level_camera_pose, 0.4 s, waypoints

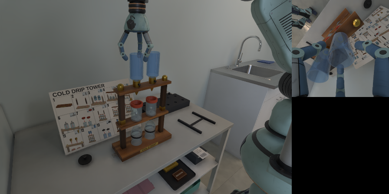R -32 118 624, 0 100 1, -77 -1 64, 69, tips 0 -43 146, 37 22 146, -37 21 146. Base. Camera 568, 1 42 91, 100 -3 0
R492529406500600501423499564069t500500500i500500500m500500500 B500500500

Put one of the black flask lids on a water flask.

R491523406500600501423499564070t500501501m501500501
